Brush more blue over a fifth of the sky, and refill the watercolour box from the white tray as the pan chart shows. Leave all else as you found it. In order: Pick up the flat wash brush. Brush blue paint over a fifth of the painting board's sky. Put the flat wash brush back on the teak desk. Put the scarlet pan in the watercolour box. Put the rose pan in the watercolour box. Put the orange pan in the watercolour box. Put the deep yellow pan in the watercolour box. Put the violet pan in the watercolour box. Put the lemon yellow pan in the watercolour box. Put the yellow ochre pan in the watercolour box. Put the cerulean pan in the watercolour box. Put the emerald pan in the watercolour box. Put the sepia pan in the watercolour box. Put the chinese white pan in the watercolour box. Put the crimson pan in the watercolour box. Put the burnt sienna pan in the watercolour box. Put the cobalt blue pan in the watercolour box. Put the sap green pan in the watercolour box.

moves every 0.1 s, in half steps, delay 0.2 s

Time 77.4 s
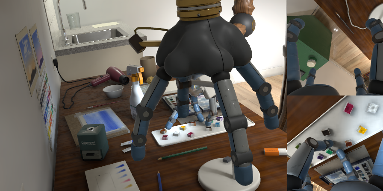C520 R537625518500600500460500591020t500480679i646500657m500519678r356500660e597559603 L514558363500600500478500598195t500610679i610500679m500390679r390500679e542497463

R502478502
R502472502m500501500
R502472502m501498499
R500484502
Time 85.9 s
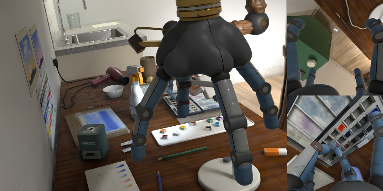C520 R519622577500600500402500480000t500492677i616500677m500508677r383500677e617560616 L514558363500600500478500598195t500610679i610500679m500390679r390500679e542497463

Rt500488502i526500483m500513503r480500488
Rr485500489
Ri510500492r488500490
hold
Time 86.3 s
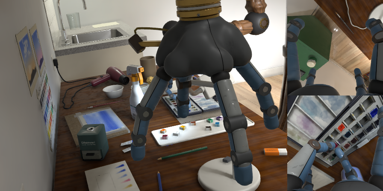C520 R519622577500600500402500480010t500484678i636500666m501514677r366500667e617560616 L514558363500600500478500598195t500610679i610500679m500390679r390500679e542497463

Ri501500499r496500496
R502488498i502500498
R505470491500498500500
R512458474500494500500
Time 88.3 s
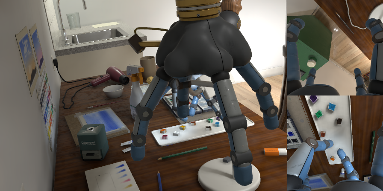C520 R520614505500600502434501425022t500480679i644500659m501521679r354500657e577552592 L514558363500600500478500598195t500610679i610500679m500390679r390500679e542497463

R428504542496494501500
R447510547
R469520533
R487520518
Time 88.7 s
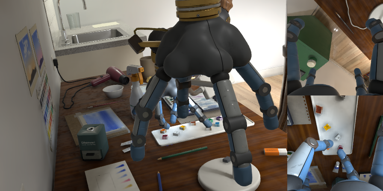C520 R503617506500600501443501418022t500480679i644500659m501521679r354500657e567547588 L514558363500600500478500598195t500610679i610500679m500390679r390500679e542497464

hold
hold
R500498502
hold
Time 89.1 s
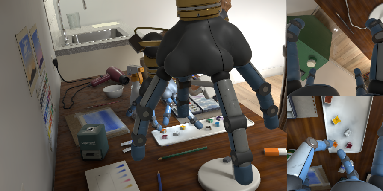C520 R498620510500600500443500418022t500480679i644500659m501521679r354500657e566548590 L514558363500600500478500598195t500610679i610500679m500390679r390500679e542497463

R503502504500498500500
R503508504500494500500
R502510502500494500500
R502510502500496500500
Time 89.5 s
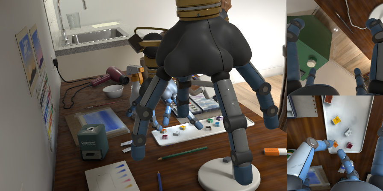C520 R498621510500600500444500417022t500480679i644500659m501521679r354500657e566548590 L514558363500600500478500598195t500610679i610500679m500390679r390500679e542497463

R502508502
R500504502
R500502502
hold
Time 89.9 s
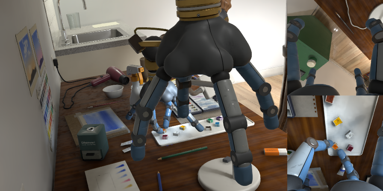C520 R498623510500600501446500416022t500480679i644500659m501521679r354500657e566548590 L514558363500600500478500598195t500610679i610500679m500390679r390500679e542497463

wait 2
Rt500505500i502500498m499494500
hold
Rt500505500m500494500
Rt500505500m500494499
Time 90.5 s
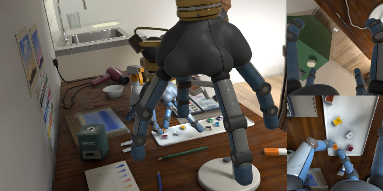C520 R498624510500600501446500416020t500480679i644500659m500520679r354500657e566548590 L514558363500600500478500598195t500610679i610500679m500390679r390500679e542497463

Rt500503498i502500498m500494497r500500501
Rt500505496i500500499m500491494r503500503
Rt500507496i499500501m500489494r505500505
Ri499500501m500492497r508500506
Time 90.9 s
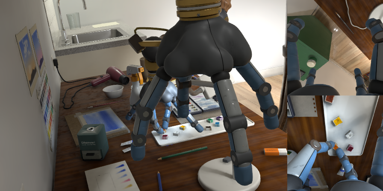C520 R498623510500600501446500416012t500485680i643500660m500516680r354500657e566548590 L514558363500600500478500598195t500610679i610500679m500390679r390500679e542497463

Ri499500500m500494498r507500505
Rt500503499i498500501m500493497r505500504
Rt500504498i497500502m500492496r507500505
R503492504t500505497i492500506m500491495r508500505
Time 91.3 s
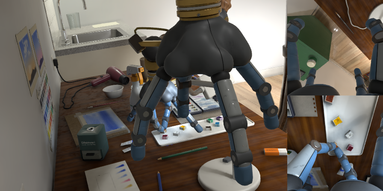C520 R498623510500600500446500416000t500489677i640500663m500509677r362500664e566547590 L514558363500600500478500598195t500610679i610500679m500390679r390500679e542497463

R503478504
R513462504498496500500t500507496i492500505m500489493r507500504
R531454505498490500500t500508496i494500504r506500504
R556460509500482500500t500509495i495500503m500487492r506500504
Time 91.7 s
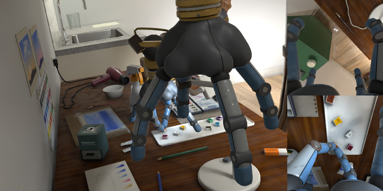C520 R498621510500600501446500416000t500489677i633500668m500509677r370500669e566548590 L514558363500600500478500598195t500610679i610500679m500390679r390500679e542497463

R579474513502474500500i493500504m500486491r506500504
R591488522502470500500t500510494m500485490r506500503
R591496534502468500500i494500503r505500503
R585498549502470498500i495500503r504500502
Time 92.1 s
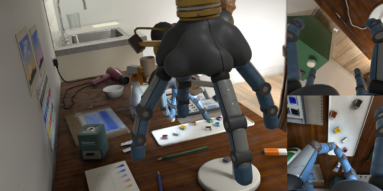C520 R509613512499600500458499409000t500489678i626500672m500509677r377500673e574552595 L514558363500600500478500598195t500610679i610500679m500390679r390500679e542497463

R577498562502474498500i495500502r504500502
R567500574502476500500
R556500582500478500500
R543500588502478498500i498500501
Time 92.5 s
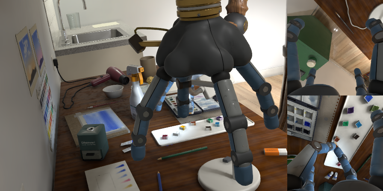C520 R527612522500600500479500402000t500489678i619500676m500509677r382500676e592558604 L514558363500600500478500598195t500610679i610500679m500390679r390500679e542497463

R528500595502476500500
R505500594502472500500
R483502592502470500500
R473510580504472499500
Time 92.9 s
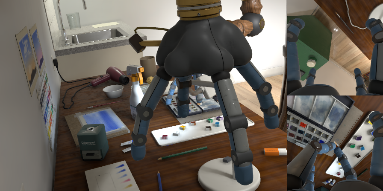C520 R536612541499600499497499400000t500489678i616500677m500509677r384500677e612560612 L514558363500600500478500597195t500610679i610500679m500390679r390500679e542497463

R475526559504478499500
R482534537502488500500
R493532517500496502500
R501522506
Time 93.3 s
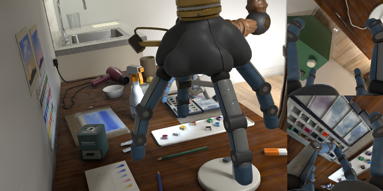C520 R531615558500600500518500402000t500489678i616500677m500509677r384500677e618560614 L514558363500600500478500597195t500610679i610500679m500390679r390500679e542497463

hold
hold
R500500502500500500500
R500500502
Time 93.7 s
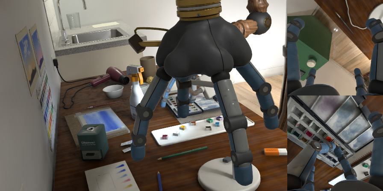C520 R530620560500600500520500402000t500489678i616500677m500509677r384500677e619560615 L514558363500600500478500598195t500610679i610500679m500390679r390500679e542497463

R500500502
R502502500
R502504500
R500504502
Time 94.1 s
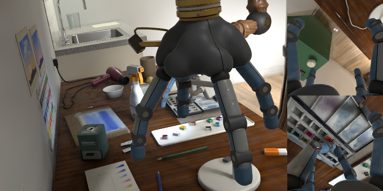C520 R530620560500600500520500402000t500489678i616500677m500509677r384500677e618560615 L514558363500600500478500598195t500610679i610500679m500390679r390500679e542497463

hold
hold
hold
R502502502
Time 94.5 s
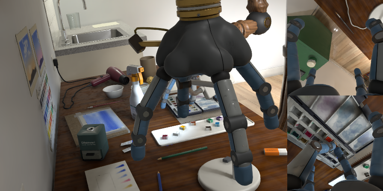C520 R530621559500600500520500402000t500489678i616500677m500509677r384500677e618560615 L514558363500600500478500598195t500610679i610500679m500390679r390500679e542497463

R502504502
R502504502
hold
R501502504
hold
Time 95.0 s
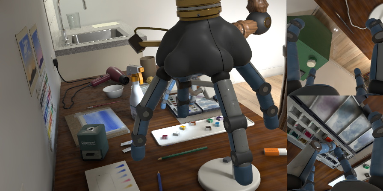C520 R530622559500600500520500402000t500489678i616500677m500509677r384500677e619560615 L514558363500600500478500598195t500610679i610500679m500390679r390500679e542497463

hold
R502498502
hold
Rt500506496i508500496m500491494r493500496
Rt500497499i519500489m500503499r483500490
Rt500491501i523500486m500511502r472500482
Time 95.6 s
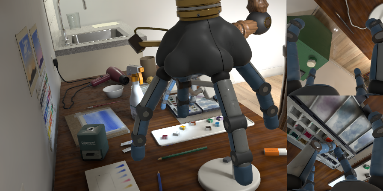C520 R530622560500600500520500402000t500489678i616500677m500509677r384500677e619560615 L514558363500600500478500598195t500610679i610500679m500390679r390500679e542497463

Rt500490502i520500487m500513503
Ri514500490r486500489
Rt500498501i508500493m500505501
Rm500501500
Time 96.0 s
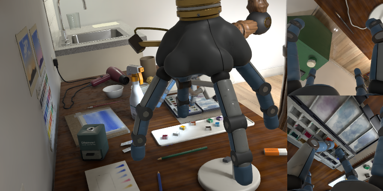C520 R530622560500600500520500402015t500482678i638500664m500516678r358500662e619560615 L514558363500600500478500598195t500610679i610500679m500390679r390500679e542497463

R502496502i503500497r497500497
R502480500500498500500i505500496
R505464493500496500500r496500496
R512470472500488500500i503500497
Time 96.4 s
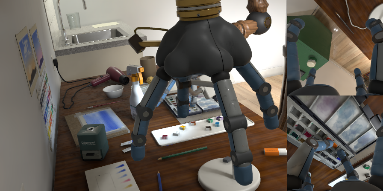C520 R530622559500600500519500402022t500479679i642500661m500521679r357500660e619560615 L514558363500600500478500598195t500610679i610500679m500390679r390500679e542497463

R518486446500478500500
R502498425500472500500
R480506414500468500500
R467506410500468500500
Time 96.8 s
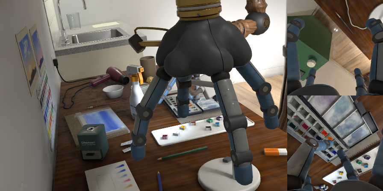C520 R532616553500600500529500404022t500479679i646500657m500521679r357500660e616560614 L514558363500600500478500598195t500610679i610500679m500390679r390500679e542497463

R461504411498470500500
R457500414498468500500
R460494415498468498500
R461494425496472501500
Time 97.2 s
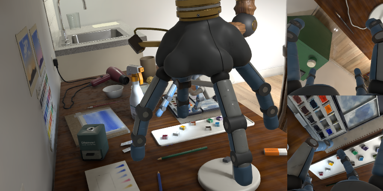C520 R526618533500600501551501414022t500479679i646500657m500521679r357500660e598559607 L514558363500600500478500598195t500610679i610500679m500390679r390500679e542497463

R467498436496476501500
R477508459498484500500
R486516478498492500500
R497512492496496501500
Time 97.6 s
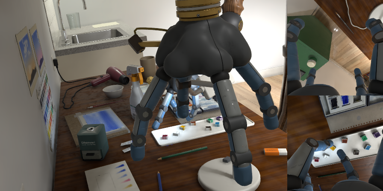C520 R518618516500600501569501427022t500479679i646500657m500521679r357500660e581555598 L514558363500600500478500598195t500610679i610500679m500390679r390500679e542497463

hold
hold
hold
R503508504500498500500
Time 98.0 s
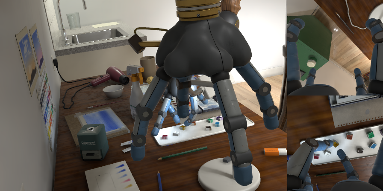C520 R516620512500600500572500430022t500479679i646500657m500521679r357500660e578554596 L514558363500600500478500598195t500610679i610500679m500390679r390500679e542497464

R503514504
R503514504
R502510502
R502506502
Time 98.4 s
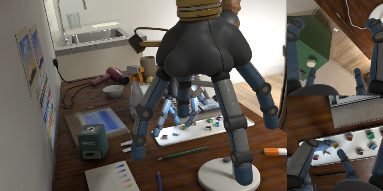C520 R516622512500600500572500431022t500479679i646500657m500521679r357500660e579554596 L514558363500600500478500598195t500610679i610500679m500390679r390500679e542497463

R502502502
hold
R502500502
hold
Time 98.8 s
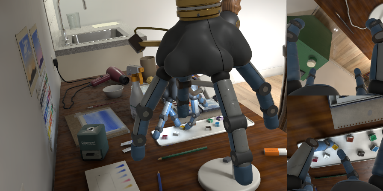C520 R516624512500600500572500431022t500479679i646500657m500521679r357500660e579554596 L514558363500600500478500598195t500610679i610500679m500390679r390500679e542497463

hold
Rt500504499m500497500r497500497
Rt500506499m500495500
Rm500495500
Rt500504500m500495500
Rt500500499m500498499
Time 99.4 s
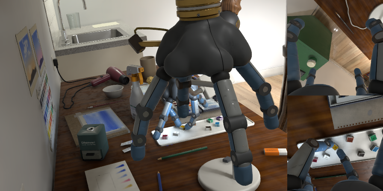C520 R516624512500600500572500431017t500483679i646500657m500519679r357500661e579554596 L514558363500600500478500598195t500610679i610500679m500390679r390500679e542497463

Rt500504497i497500503m500492495r498500498
Ri493500506r501500500
Rt500505498i493500506m500493497r501500501
Rr501500500
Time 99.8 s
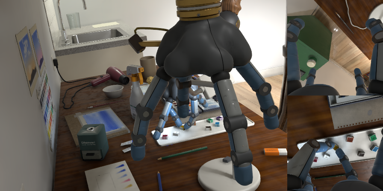C520 R516624512500600500572500431009t500486677i645500658m500514678r358500661e579554596 L514558363500600500478500598195t500610679i610500679m500390679r390500679e542497463

Rt500503499i495500504m500496498r499500499
Rt500502499i494500504m500495497r501500501
R501498504t500502499i494500504m500494497r507500505
R501484504t500503499i494500504m500493496r507500505
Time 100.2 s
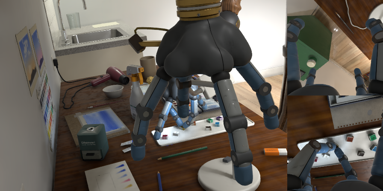C520 R516623512500600500572500431001t500490676i638500664m500511676r361500663e579554596 L514558363500600500478500598195t500610679i610500679m500390679r390500679e542497463

R503468508500502500500t500504498i492500505m500492496r504500503
R512464526500510500500t500506497i492500505m500492495r505500503
R522476549500520500500t500507496i493500504m500491494r506500504
R531498568500528500500i494500504m500490493
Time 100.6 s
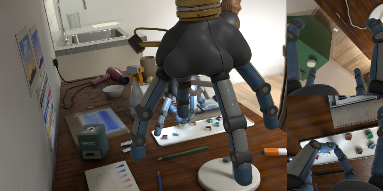C520 R517619514500600500571500430001t500489677i629500670m500509676r366500668e579554597 L514558363500600500478500598195t500610679i610500679m500390679r390500679e542497463

R542514580500534500500t500508495i494500503m500489493r506500504
R550508583500536500500t500509494i494500503m500488492r505500503
R554494580502536500500r504500502
R542482582502536500500i496500502r503500501
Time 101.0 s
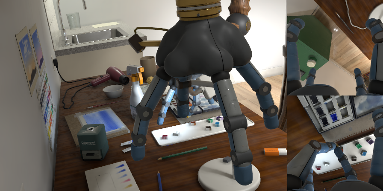C520 R524619529500600499553499415001t500489677i622500674m500509675r374500672e593558605 L514558363500600500478500598195t500610679i610500679m500390679r390500679e542497463

R528478583502536500500r503500501
R513488577502532500500i497500501r504500502
R503504564502524500500r505500502
R498520539502514500500
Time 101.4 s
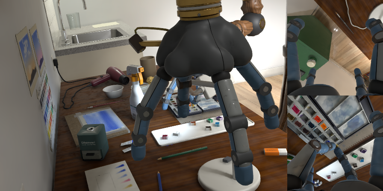C520 R532615547499600499529499404001t500488677i617500676m500509675r378500674e611560612 L514558363500600500478500597195t500610679i610500679m500390679r390500679e542497463

R499528516r504500502
R501518504
hold
R502498502500500500500
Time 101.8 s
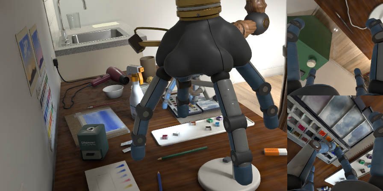C520 R532620554500600500520500402001t500488677i616500677m500509675r383500677e616560614 L514558363500600500478500598195t500610679i610500679m500390679r390500679e542497463

hold
R500500502
R500504502
R502506502
R502506502
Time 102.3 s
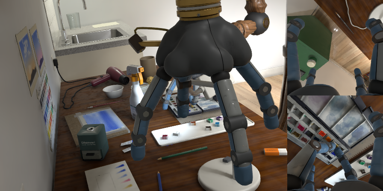C520 R532620553500600500520500402001t500488677i616500677m500509675r384500677e616560614 L514558363500600500478500598195t500610679i610500679m500390679r390500679e542497463

hold
R500502502
hold
hold
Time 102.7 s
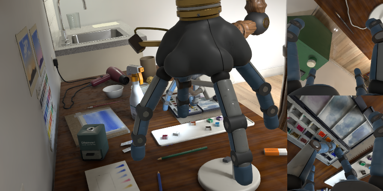C520 R532621553500600500520500402001t500489677i616500677m500509675r384500677e616560614 L514558363500600500478500598195t500610679i610500679m500390679r390500679e542497463

hold
R502500502
R502502502
R502502502
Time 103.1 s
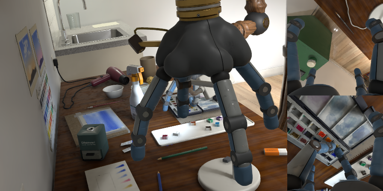C520 R531621553500600500520500402001t500489676i616500677m500509675r384500677e616560614 L514558363500600500478500598195t500610679i610500679m500390679r390500679e542497463

R500502502
hold
hold
hold
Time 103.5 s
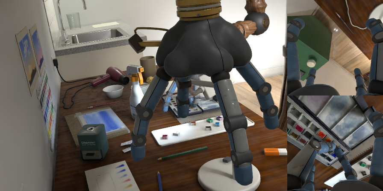C520 R531622553500600500520500402001t500489676i616500677m500509675r384500677e616560614 L514558363500600500478500598195t500610679i610500679m500390679r390500679e542497463

Rt500507496i503500499m500490494r497500498
Rt500500499i513500493m500498498r486500492
Rt500493501i521500488m500508502r483500491
Rt500491502i522500486m500511503r478500486
Rt500491503i519500487m500512504r482500487
Rt500496502r487500489
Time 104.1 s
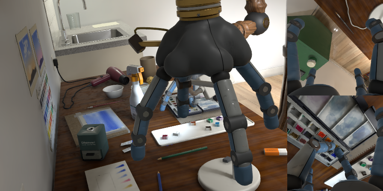C520 R531622553500600500520500402007t500485677i631500669m500512676r370500670e616560614 L514558363500600500478500598195t500610679i610500679m500390679r390500679e542497463

R502488502i506500495m500502501
R504470499
R512464484500492500500
R526472463500482500500r499500500
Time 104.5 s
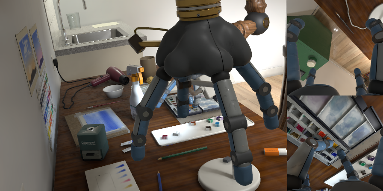C520 R532620553500600500520500402022t500479679i645500658m500521679r355500658e616560614 L514558363500600500478500598195t500610679i610500679m500390679r390500679e542497463

R538484445500474500500
R544496434500470500500
R545502430500468500500
R545502428500466500500
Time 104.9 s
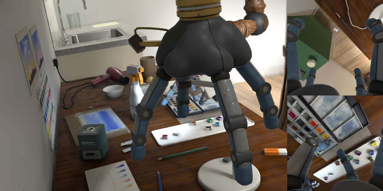C520 R538615544500600500535500406022t500479679i646500657m500521679r353500657e615560614 L514558363500600500478500598195t500610679i610500679m500390679r390500679e542497463

R544504434500470498500
R539506443498474498500
R530512459498480500500
R518520475498488500500
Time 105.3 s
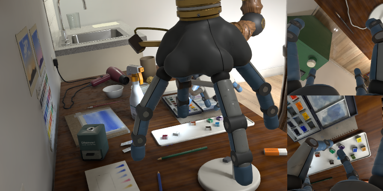C520 R548616528500600501556501417022t500479679i646500657m500521679r354500657e610560611 L514558363500600500478500598195t500610679i610500679m500390679r390500679e542497463

R508520489498494498500
hold
hold
hold
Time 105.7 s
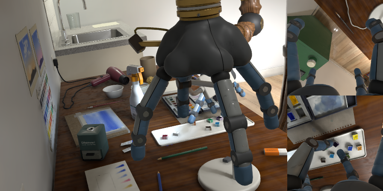C520 R551620523500600501563501422022t500479679i646500657m500521679r354500657e608560609 L514558363500600500478500598195t500610679i610500679m500390679r390500679e542497463

R503506504
R503512504
R503514504
R502510502
